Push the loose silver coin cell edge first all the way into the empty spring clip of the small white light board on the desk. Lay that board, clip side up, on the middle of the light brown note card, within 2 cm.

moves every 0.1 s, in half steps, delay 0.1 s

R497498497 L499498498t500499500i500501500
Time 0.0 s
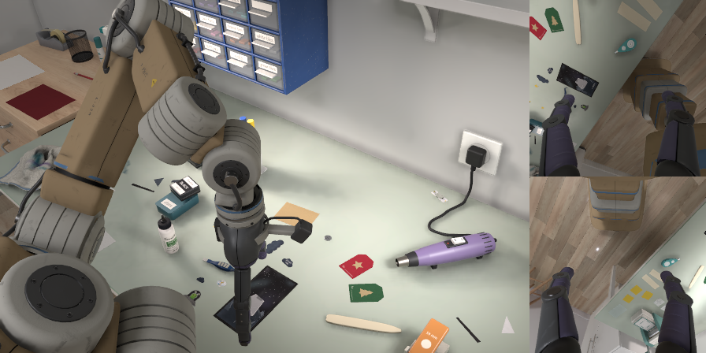C539 R471637300500600500515500599126t500426646i500574647e441562250 L481648368500600500484500401126t500575646i500426647e453569415

L505496506500498497500t500495500i500505500
L515494521499496493500
L532494541498494486500t500495500i500504500
L549492561498490479500t500496500i500504500
L562490573499486474500i500504500
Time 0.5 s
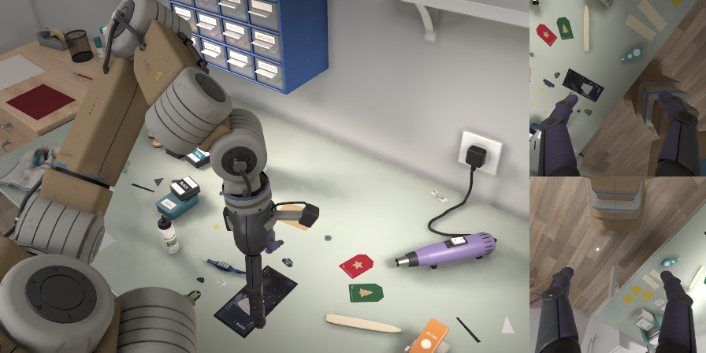C539 R471637299500600500515500599126t500426646i500574647e441562250 L488647377509600498489499401118t500568646i500433647e450573422

L569490581500486472500t500497500i500504500
L571490584501486470500t500497500i500504500e478538542
L572490585501484467500t500497500i500504500e477538538
L571490584503484469500t500497500i500504500
L572490585504484468500t500497500i500504500
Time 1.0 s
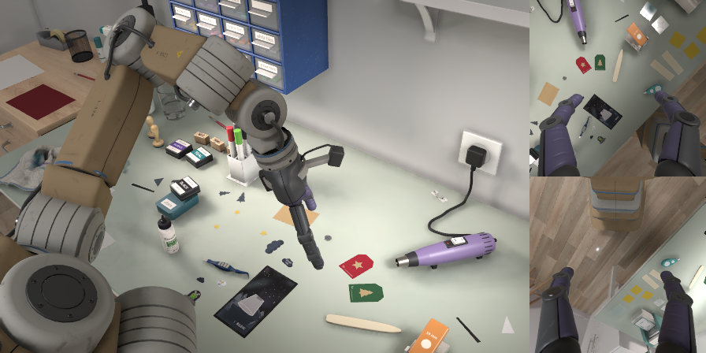C539 R471637299500600500515500599126t500426646i500574647e441562250 L508645399534594500502499400107t500563646i500439647e445584432

L574488584505484469500t500497500i500504500
L575488586504484468500t500499500i500504500e499556527
L574490584505484469500t500503500i500504500e505562525
L571490584507484468500i500504500e506558519
L574488584507484468500i500504500e506548513
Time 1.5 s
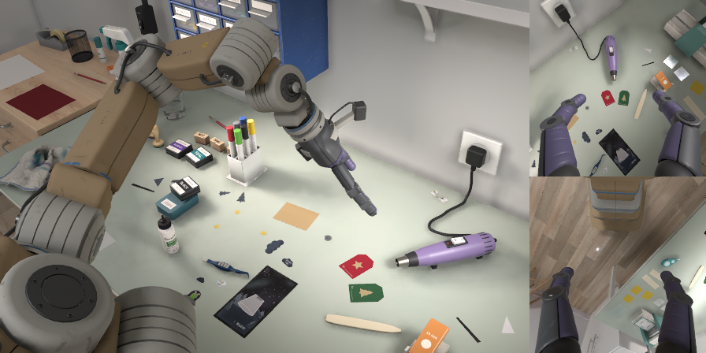C539 R471637300500600500515500599126t500426646i500574647e441562250 L529643422557582509516499401101t500562646i500445647e444597439

L574488584508484469500i500504500e503542510
L574488584510484468500i500504500e504534507
L574488584510484468500i500504500e504526505
L572488585510484468500i500504500e507518502
L572488585510484468500i500505500e512512498
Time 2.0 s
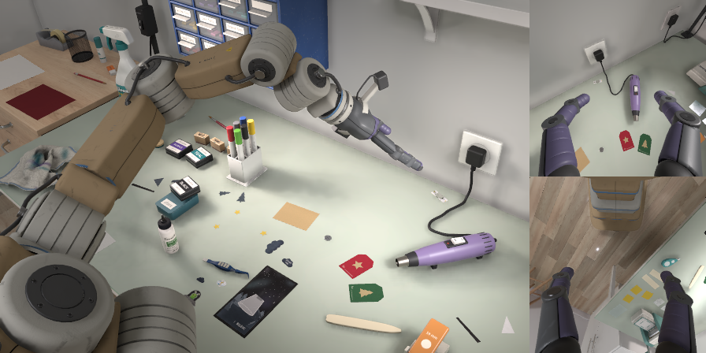C539 R471637299500600500515500599126t500426646i500574647e441562250 L550641445574564523530500405096t500563646i500451647e446604440

L573486583513484468500i500505500
L574486584513484468500i500505500
L570488580512486471500i500505500
L565488571512488474500i500505500
L552488555510492481500i500505500
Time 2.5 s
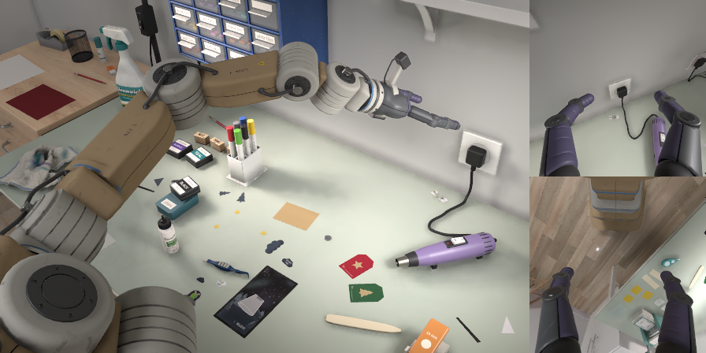C539 R471637300500600500515500599126t500426646i500574647e441562250 L570639469582541539543500410088t500563646i500459647e455605436

L535488538507496489500i500505500
R496498498 L520490520i500505500
Li500505500
L497494497500500497500i500505500
Li500505500
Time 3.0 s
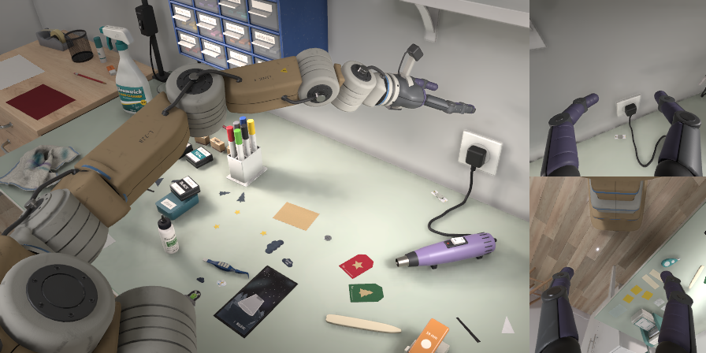C539 R471637300500600500515500599126t500426646i500574647e441562250 L574638473583537541544500410082t500564646i500465647e461606432

Li500505500
Li500505500
Li500505500
L497496497i500505500
Li500506500
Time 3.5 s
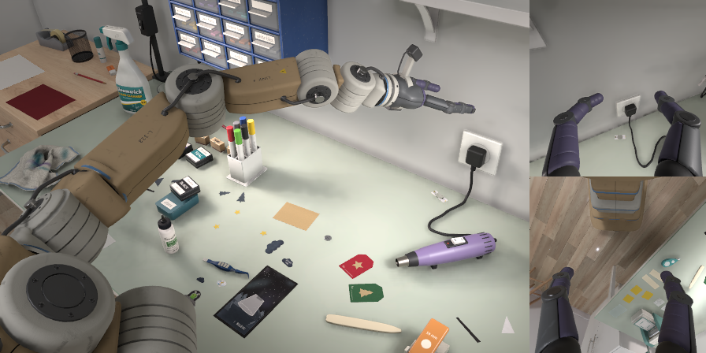C539 R471637300500600500515500599126t500426646i500574647e441562250 L574638473583537541544500410075t500564646i500472647e461606432

Li500506500
Li500506500
Li500506500
Li500506500
Li500506500
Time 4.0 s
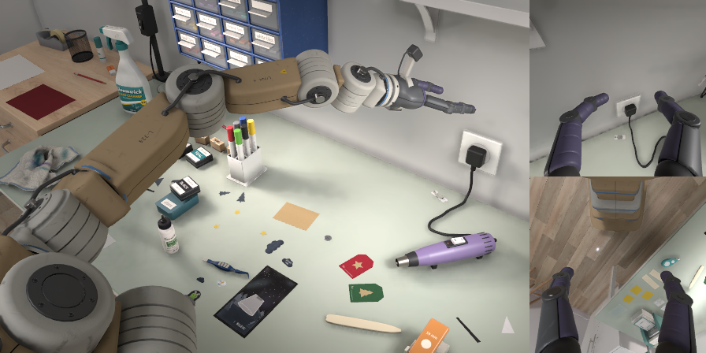C539 R471637300500600500515500599126t500426646i500574647e441562250 L574638473583537541544500410065t500564646i500482647e461606432

Li500506500
Li500506500
Li500506500
Li500506500
Li500506500
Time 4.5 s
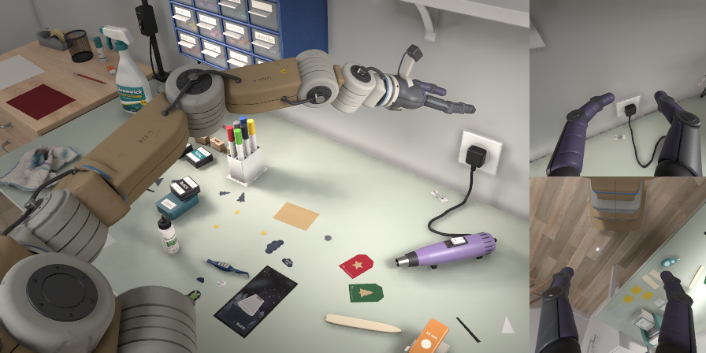C539 R471637300500600500515500599126t500426646i500574647e441562250 L574638473583537541544500410058t500564646i500489647e461606432

Li500506500
Lt500487500i500505498
Lt500477500i500515492
Lt500488500i500502500
Lt500493499i500498502
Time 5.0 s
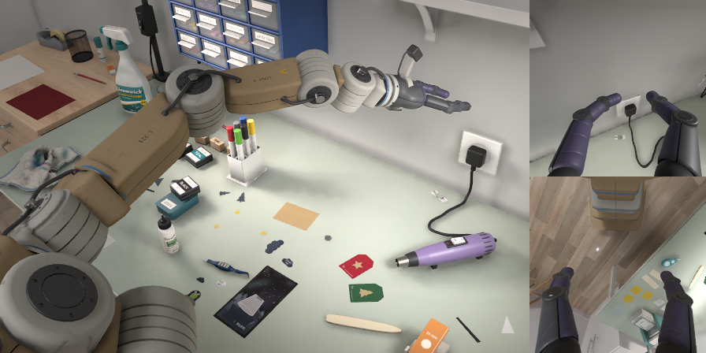C539 R471637300500600500515500599126t500426646i500574647e441562250 L574638473583537541544500410029t500546647i500500644e461606432

Lt500496499
hold
Lt500495500
Lt500495500
Lt500495500
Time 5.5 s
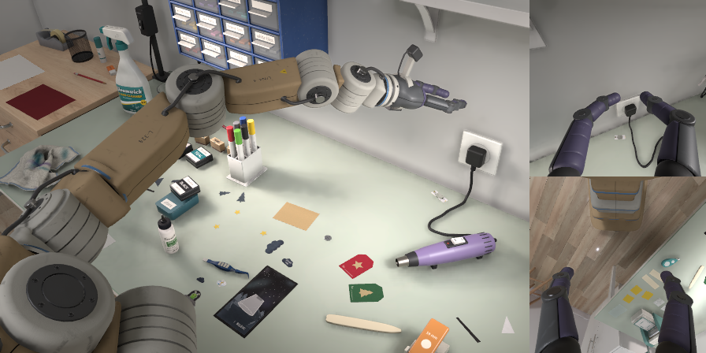C539 R471637300500600500515500599126t500426646i500574647e441562250 L574638473583537541544500410026t500539646i500496646e461606432

Lt500495500
Lt500495500
Lt500495500
Lt500495500
Lt500495500
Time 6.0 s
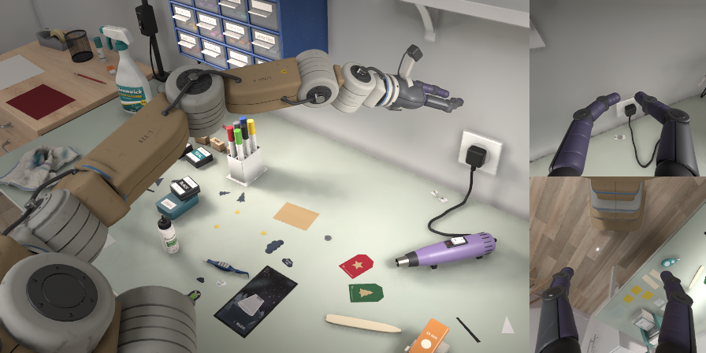C539 R471637300500600500515500599126t500426646i500574647e441562250 L574638473583537541544500410018t500531646i500496646e461606432

Lt500495500
Lt500495500
Lt500496500
Lt500496500
Lt500496500
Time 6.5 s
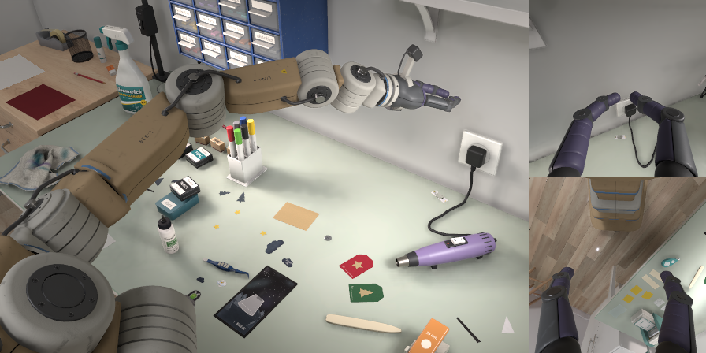C539 R471637300500600500515500599126t500426646i500574647e441562250 L574638473583537541544500410011t500524646i500496646e461606432

Lt500496500
Lt500496500
Lt500496500
R497504497 L496500498t500496500
R497514497e512526505 L496512498t500496500e507520496
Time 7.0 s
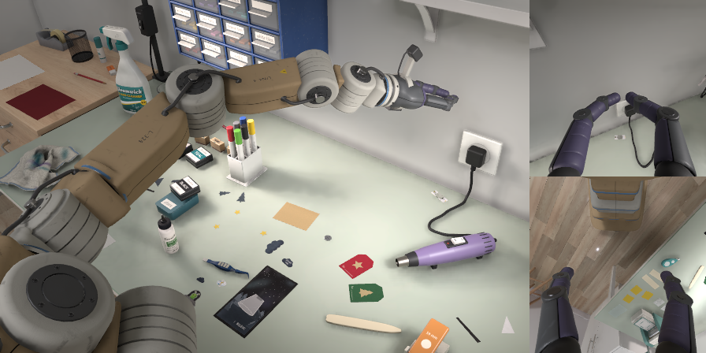C539 R471637300500600500515500599126t500426646i500574647e441562250 L574638473583537541544500410005t500518646i500496646e461606432

R496524498e518544506 L497524497t500495500e507536496
R497536500e516552507 L497536497t500496500e507548499
R497544500e519554504 L497542497500500500500t500495500e506552500
R496550498e523558502 L496548498t500495500e506554500
R497546497e518556503 L496546498t500496500e506554500
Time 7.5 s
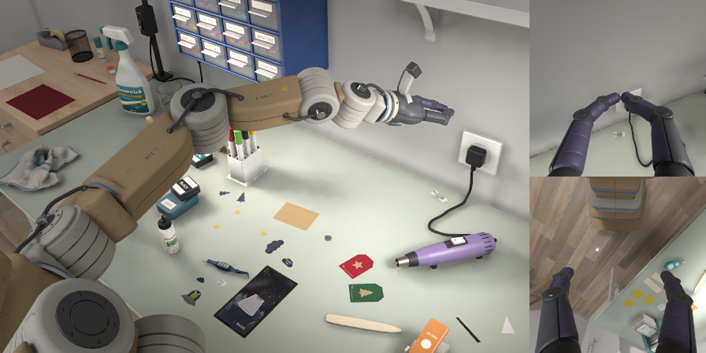C539 R471648300500600500515500599126t500426646i500574647e446575249 L575649473583538541544500410000t500511646i500496647e461618433

R497542497e514552504 L496538498500500500500t500495500e506550500
R496538498e511548504 L496536498t500495500e506546500
R496538498e510548505 L497534497t500497499i500505498e506546500
R497538497e510548505 L497536497t500496498i500507497e506548500
R497542497e512550505 L496540498e506550500
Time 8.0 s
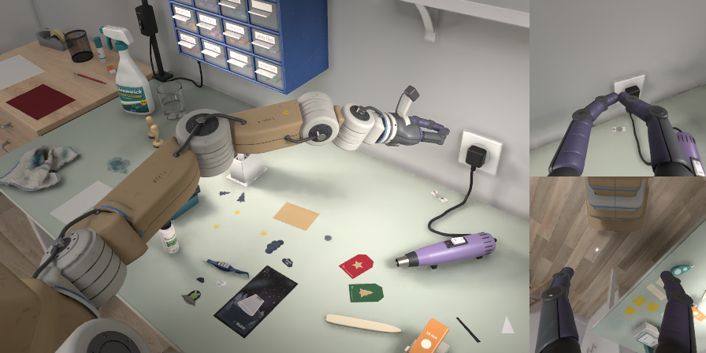C539 R471659300500600500515500599126t500426646i500574647e450588249 L575661473583538541544500410000t500508646i500495647e461631434

R496538498e511548504 L496536498e506546500
R496536498e507546505 L497534497e506546500
R497540497e507546505 L497538497e506550500
R497542497e505546503 L496538498t500497498i500505497e506552500
R496542498e505544503 L496538498e506552500
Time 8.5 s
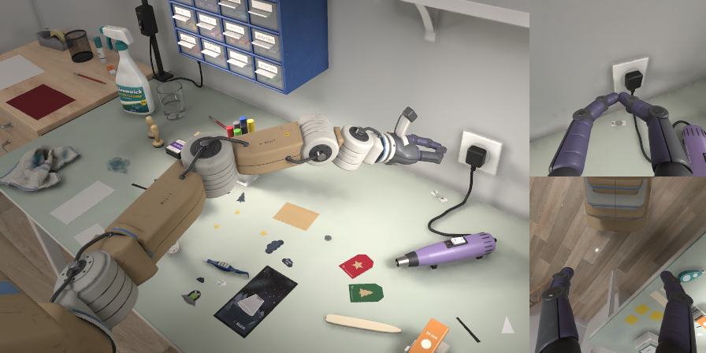C539 R471671299500600500515500599126t500426646i500574647e452600248 L575672473583538541544500410000t500508646i500495647e460644435

R496540498e505544503 L497536497i500505498e506552500
R497540500e505544503 L497538497t500497499e506552500
R499540498e507544502 L496538498e506552500
R496538498e505542503 L496534498e504552502
R496532498e503538503 L496528498e506550500
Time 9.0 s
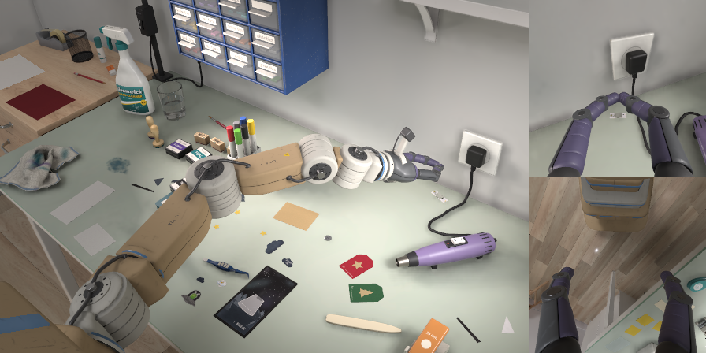C539 R471682300500600500515500599126t500426646i500574647e453611248 L574683473583538541544500410000t500509646i500496647e460657436

R496520498e497530505 L496516498t500497499i500504498e506540500
R496508498 Le506524500
hold
Lt500498498
hold
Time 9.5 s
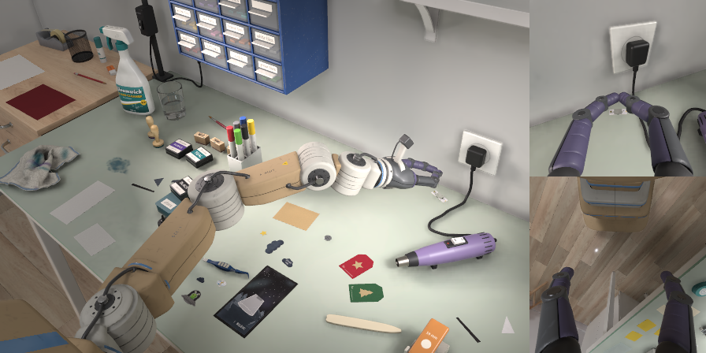C539 R471685300500600500515500599126t500426646i500574647e453615248 L574685473583538541544500410000t500509645i500496646e460663437

hold
L507510502500498500500
L516524507500496500500
L527544514498494501500
L534554518498494501500e560508460
L530554517500494500500e560512457
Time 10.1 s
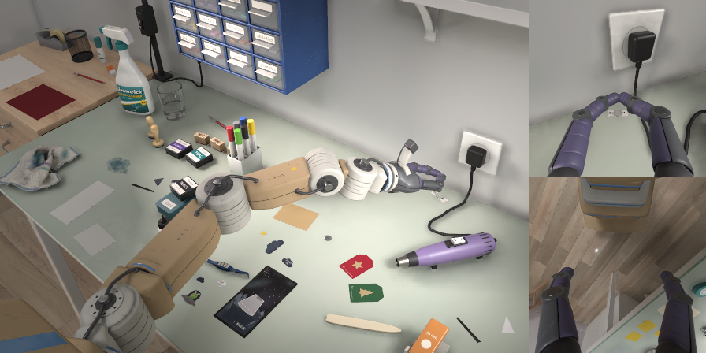C539 R471685300500600500515500599126t500426646i500574647e453615248 L579693476582539543547499412000t500509645i500496646e468664432

L522544513500494500500e556514455
L511534507
L503522500
L496514498
L495506497
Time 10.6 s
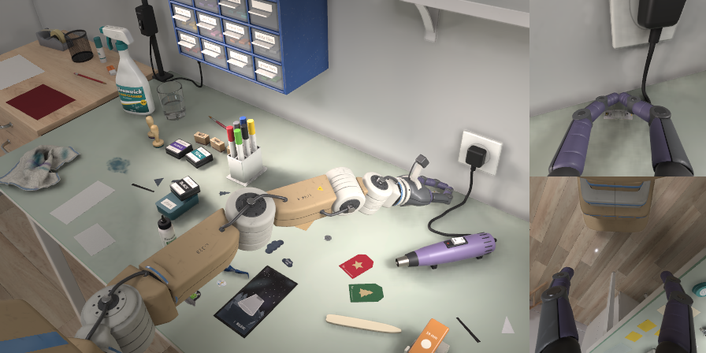C539 R471685300500600500515500599126t500426646i500574647e453615248 L584704479580539545549499413000t500509645i500496646e475667426

hold
hold
hold
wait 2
L493494495
L490492495
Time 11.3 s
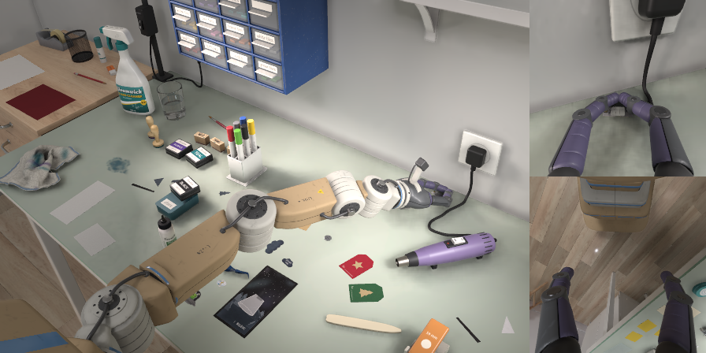C539 R471685300500600500515500599126t500426646i500574647e453615248 L583705479580539545550499413000t500509645i500496646e475667426

hold
L495494497
hold
Li500503498
L495496497
L490496495
L486496493500500503500i500503499
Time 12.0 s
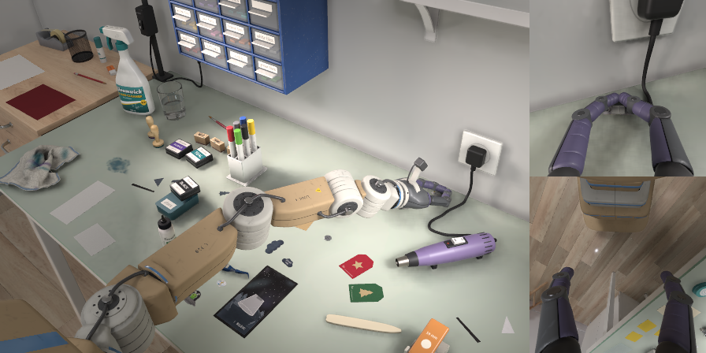C539 R471685300500600500515500599126t500426646i500574647e453615248 L583704478580539545550500413000t500509645i500496646e473667428

L482494489496498508500
L477494485493496511500
L473494481490496513500t500493497i500511495
L466494479489496518500t500484493i500523487
L461492473488494520500t500477487i500533477
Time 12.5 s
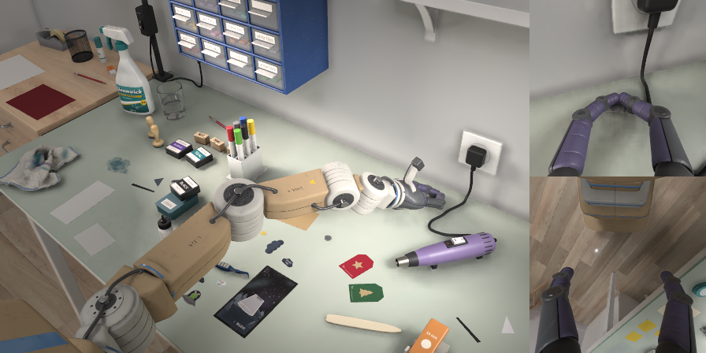C539 R471685300500600500515500599126t500426646i500574647e453615248 L576704474573552544552499415000t500507645i500497646e470663430

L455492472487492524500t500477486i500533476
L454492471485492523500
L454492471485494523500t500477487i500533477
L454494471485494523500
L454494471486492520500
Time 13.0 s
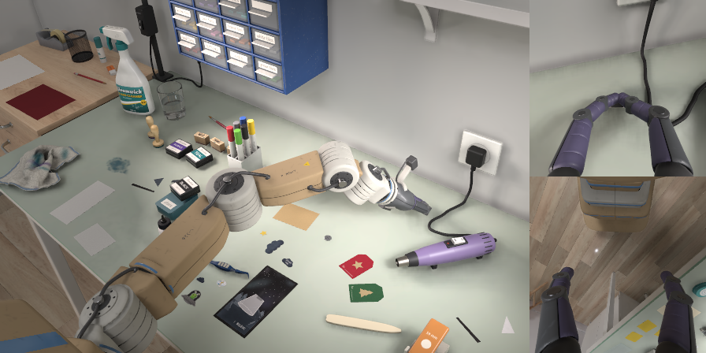C539 R471685300500600500515500599126t500426646i500574647e453615248 L565704468559569541557500418000t500507644i500497645e470657430

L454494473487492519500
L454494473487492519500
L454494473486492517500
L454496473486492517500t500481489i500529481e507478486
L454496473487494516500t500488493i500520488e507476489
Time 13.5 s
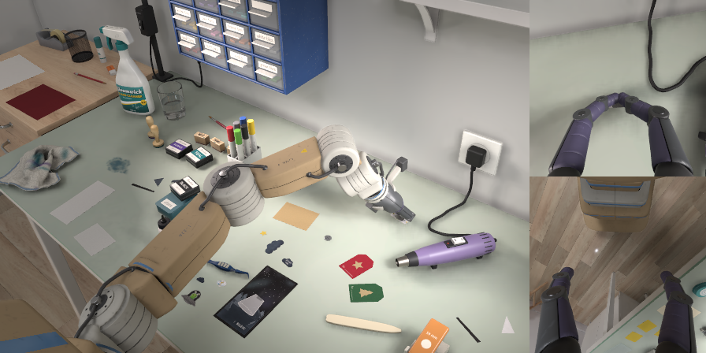C539 R471685300500600500515500599126t500426646i500574647e453615248 L553704461545582536563499422000t500507645i500497646e470652428

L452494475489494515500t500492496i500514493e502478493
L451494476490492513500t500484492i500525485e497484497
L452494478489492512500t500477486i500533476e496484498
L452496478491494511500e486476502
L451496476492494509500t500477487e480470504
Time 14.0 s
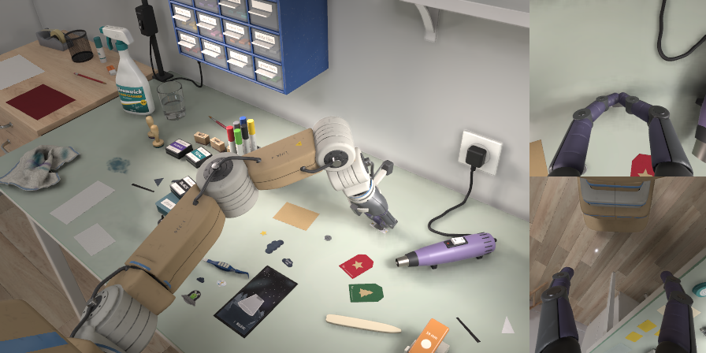C539 R471685300500600500515500599126t500426646i500574647e453615248 L541704455534589530567500426000t500507644i500497645e466647429

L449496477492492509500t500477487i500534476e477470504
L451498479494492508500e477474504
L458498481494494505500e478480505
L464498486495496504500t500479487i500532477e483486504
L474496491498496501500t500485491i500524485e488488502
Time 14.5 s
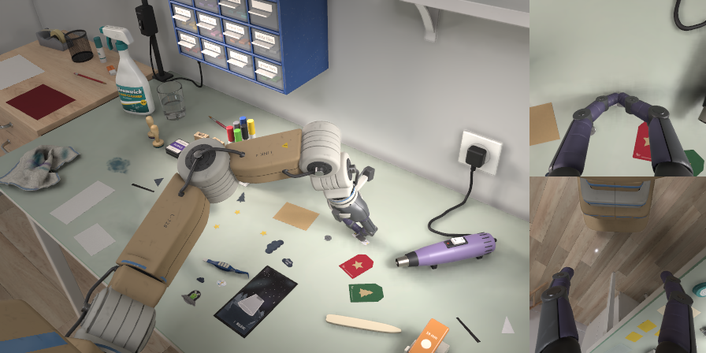C539 R471685300500600500515500599126t500426646i500574647e453615248 L530704450527592527571499430000t500507645i500497646e459641432

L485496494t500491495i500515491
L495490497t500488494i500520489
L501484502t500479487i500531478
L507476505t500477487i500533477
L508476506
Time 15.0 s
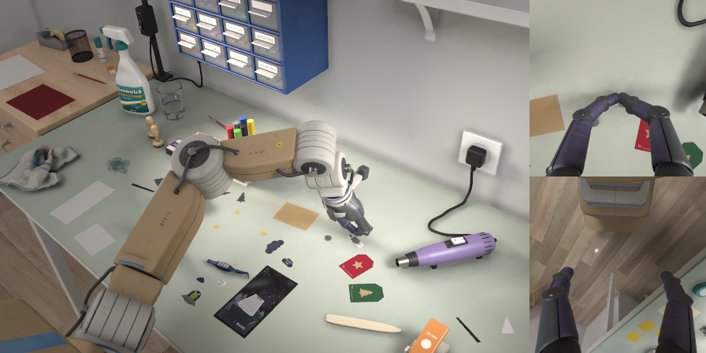C539 R471685300500600500515500599126t500426646i500574647e453615248 L529701450527593527572500431000t500507644i500497645e458639431

L504482502500500500500i500533477
hold
L499496498t500482490i500528482
Lt500488494i500520489
Lt500492496i500515492
Lt500507503i500500501
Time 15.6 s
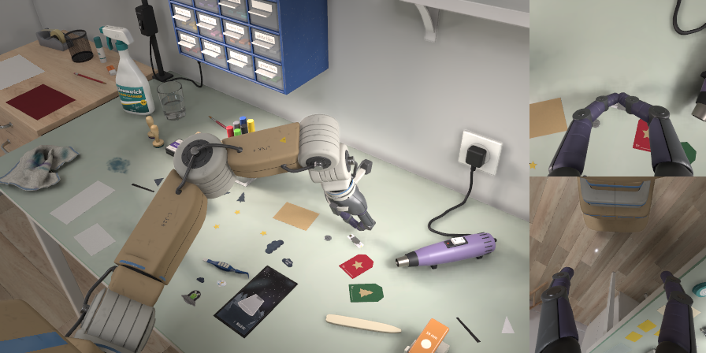C539 R471685300500600500515500599126t500426646i500574647e453615248 L530700451526593527572500431000t500508645i500497646e459637430

Lt500531508i500473507
Lt500554505i500446506
Lt500552500i500432499
Lt500537494i500451494
hold
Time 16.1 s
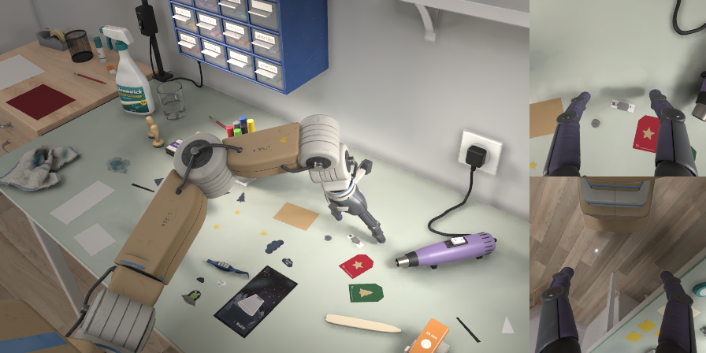C539 R471685300500600500515500599126t500426646i500574647e453615248 L530700451527593527572500431120t500568649i500432650e459637430

Lt500509496i500493496
Lt500503498
L496496498500504500500t500493499i500508499
L496498498501516502500t500487500i500512500
L497498500501526502500t500488500
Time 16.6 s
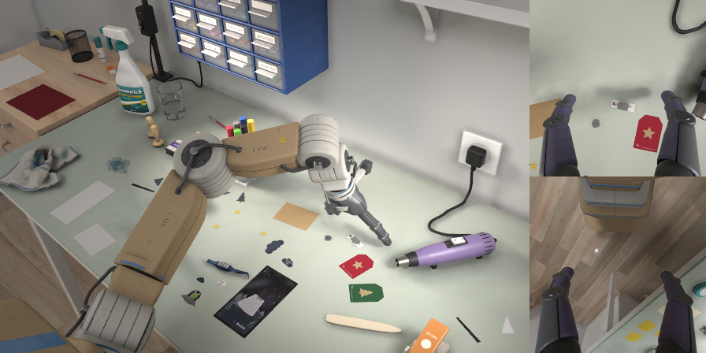C539 R471685300500600500515500599126t500426646i500574647e453615248 L530700451527593526568500427118t500568646i500433647e459638431

L497498500500530500500t500491499i500510499
L496498498500526500500t500493500i500510500
L497498497500514500500t500495500i500511500
Lt500495500i500511500
Lt500494500i500511499
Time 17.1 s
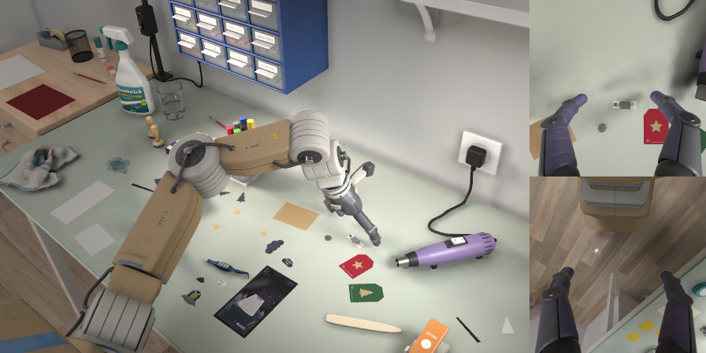C539 R471685300500600500515500599126t500426646i500574647e453615248 L530700451531593521555501416090t500556646i500449647e456639433

Lt500493500i500511494
Lt500492500i500512489
Lt500492498i500512485
Lt500492495i500511489
L499498498t500492492i500510494
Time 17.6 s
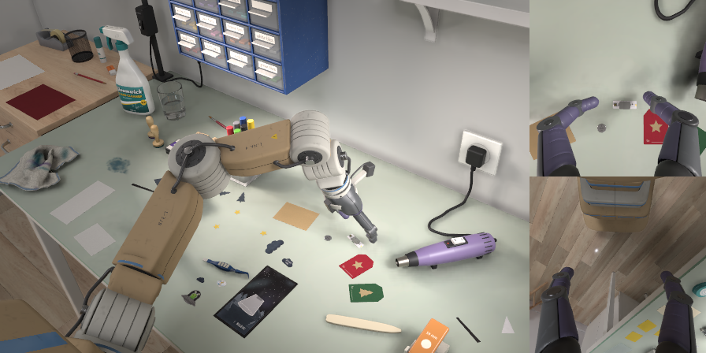C539 R471685300500600500515500599126t500426646i500574647e453615248 L530700451531593521555500416058t500543644i500469632e456639433

Lt500490489i500510498
L497496500t500489489i500505500
Lt500491492i500505500
Lt500494496i500504500
Lt500495499i500504500
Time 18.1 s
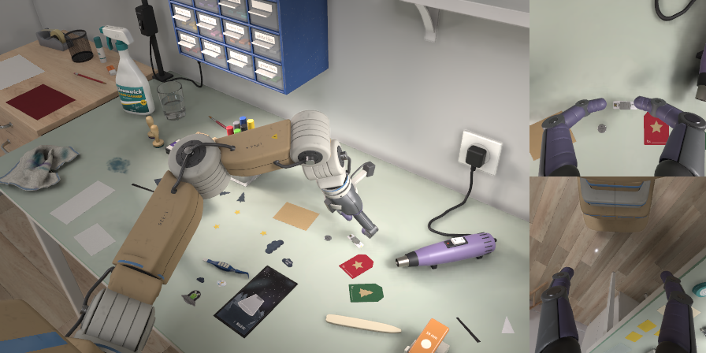C539 R471685300500600500515500599126t500426646i500574647e453615248 L530700451531593521555500416033t500528630i500479630e456639433

R497496497 L499498498t500495500
R497492497 Lt500492500
R499486498e498488504 Lt500495499i500504498e504498502
R497480500e497482505 Lt500499500i500500501e503494503
R496476498e497478505 Lt500499499i500504498e503490503
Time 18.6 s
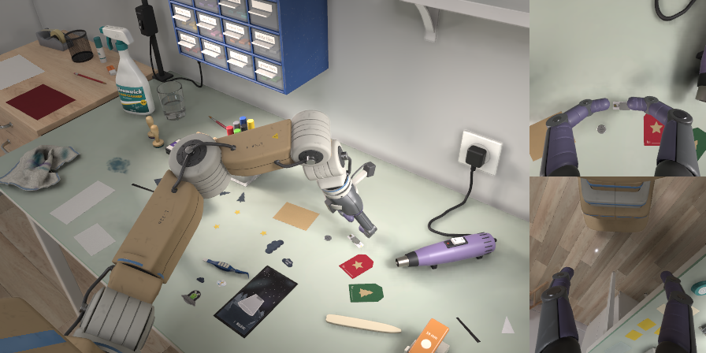C539 R471682300500600500515500599126t500426646i500574647e452613248 L531700451531593521555500416022t500521629i500483630e456639433

R496476498e497478505 L496500498t500494497i500510495e503488503
R499470498e497472505 Lt500499501i500498501e501484502
R499464498e495468507 Le501480502
R497462497e495466507 Lt500502502e503478503
R496460498e495464507 Li500497501e503476503
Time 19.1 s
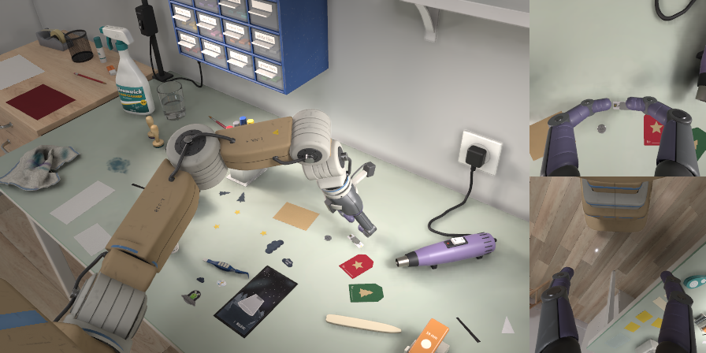C539 R471674300500600500515500599126t500426646i500574647e451605249 L530700451531593521555501416021t500520630i500482631e456634434

R497458497e495460507 Le503474503
R497456497e495460507 Le504474502
R499454498e492458506 Le503472500
R497454500e492458506 Le504472499
R496454498e494458508 Le504474499
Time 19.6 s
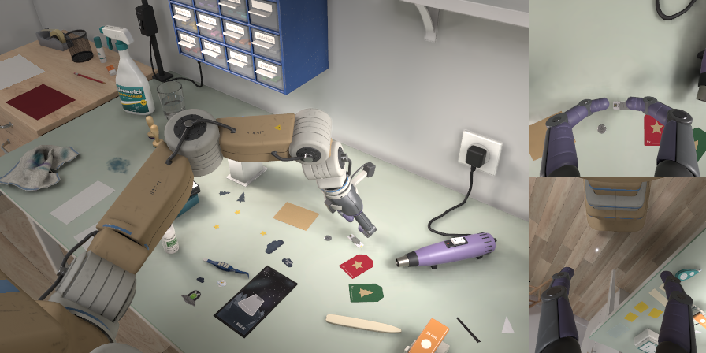C539 R471663300500600500515500599126t500426646i500574647e449593249 L530701451531593521555501416022t500519630i500481631e456627435

R497454497e494458508 Le507472499
R497456497e495460507 Le506472498
R499456498e495460507 Le507472496
R499458498e498460507 Le509472495
R496462498e500464506 Le509472495
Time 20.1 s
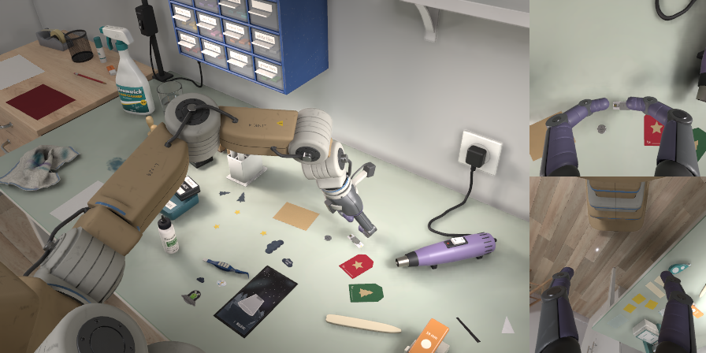C539 R471651300500600500515500599126t500426646i500574647e448582250 L530701451531593521555501416022t500519630i500481631e457619435

R496464498e500466506 Le509474495
R497468497e497472505 Le509480495
R497472497e497476505 L499494498e509484495
R496476498e497480505 Le507486496
R496480498e498484507 Le507490496
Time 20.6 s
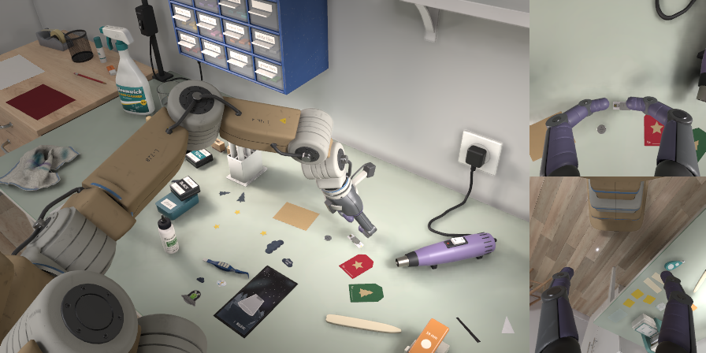C539 R471643300500600500515500599126t500426646i500574647e448574250 L530701451531593521555501416022t500519630i500481631e458613434

R497486497e498490507 L496494498
Re500494506
hold
R496496498
hold
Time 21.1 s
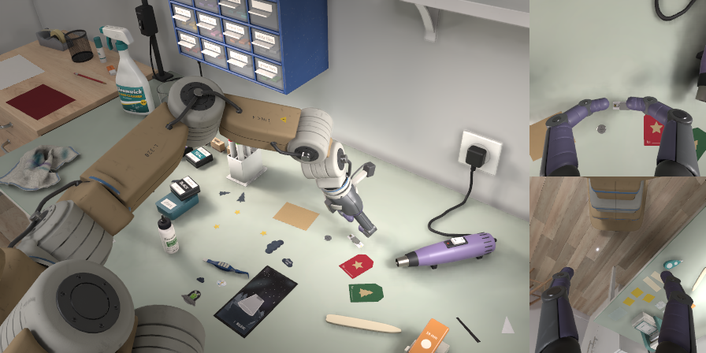C539 R471642300500600500515500599126t500426646i500574647e447572250 L530701451531593521555500416022t500519630i500481631e458612434

hold
hold
L483500499497502505500
L466504497493504511500e492510506
L449510499489506518500e486520512
L438516498484508521500e488520510
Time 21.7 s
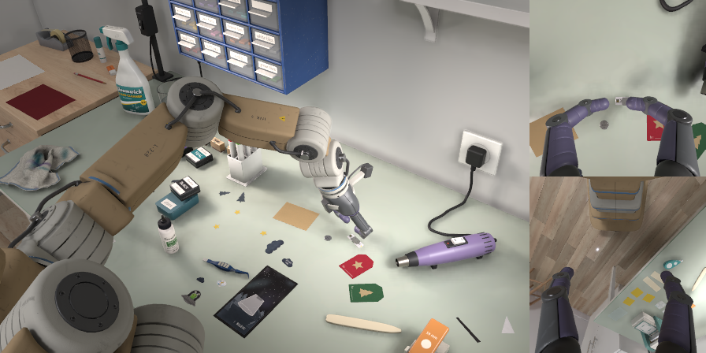C539 R471642300500600500515500599126t500426646i500574647e447572250 L526702451527595517553500415022t500519630i500481631e456614436

L441520498487506519500e491518508
R497498497 L455520496493504514500e497520505
L473516496496502508500
L489512499
hold
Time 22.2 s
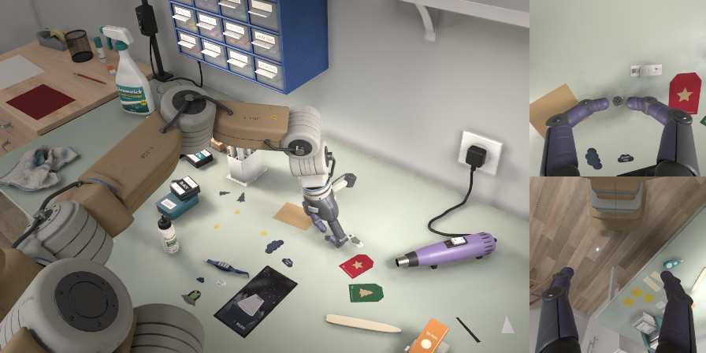C539 R471642300500600500515500599126t500426646i500574647e447572250 L515708450515599509550500413022t500519630i500481631e454618437

hold
Lt500495500i500505500
hold
L497498497t500495500
Li500504501
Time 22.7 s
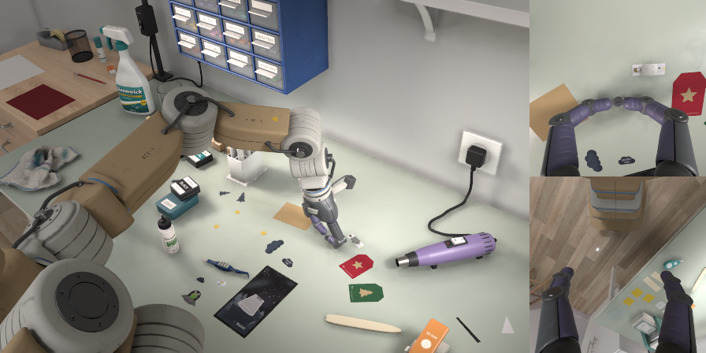C539 R471642300500600500515500599126t500426646i500574647e447572250 L515708450515599508550500413011t500514629i500486630e454618437

Lt500498501i500504501
Lt500502500i500500501
Lt500500499i500503498
Lt500499498i500504497
Lt500497499i500505498
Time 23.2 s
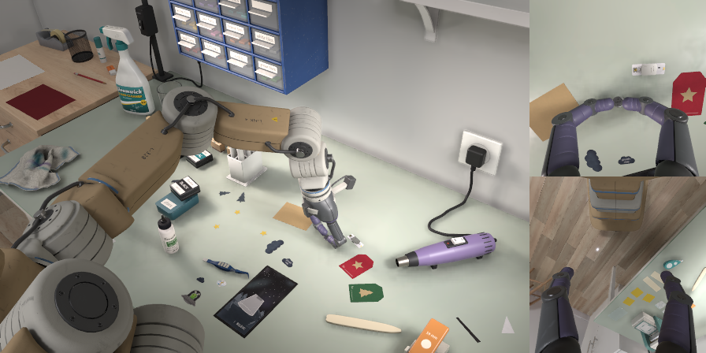C539 R471642300500600500515500599126t500426646i500574647e447572250 L515708450515599508550500413010t500514629i500487630e454618437

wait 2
L499490498
L502484499
L514478498e516502494
L529476497
L550484497i500503499
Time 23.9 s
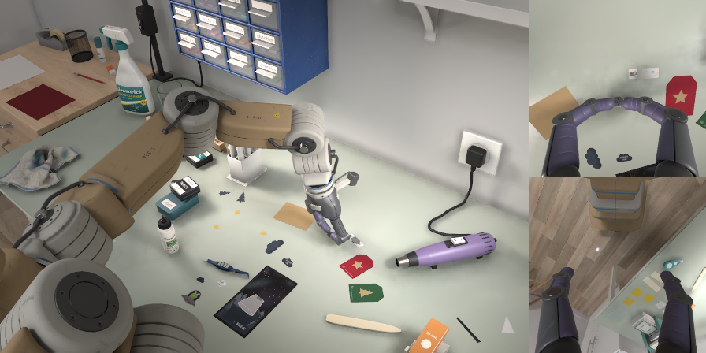C539 R471642300500600500515500599126t500426646i500574647e447572250 L519705450515599508550500413010t500514630i500488630e457618436

L569490494t500498499
L569498494
L554504496
L531508497
L510510497
